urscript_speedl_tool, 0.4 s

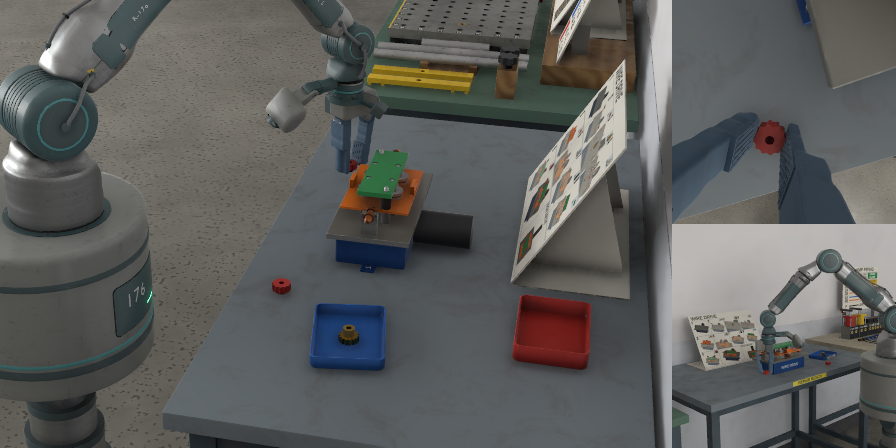R 33 896 1964, 0 100 -1, -75 -1 -66, 26. Base. Camera 941, 1 46 89, 100 -2 0

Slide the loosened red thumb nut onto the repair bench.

speedl(in_tool([-0.018, -0.004, 0.066, 0.01, -0.01, 0.13]), a=5)
rq_move(255)
set_base([0.000, 0.000, 0.000])
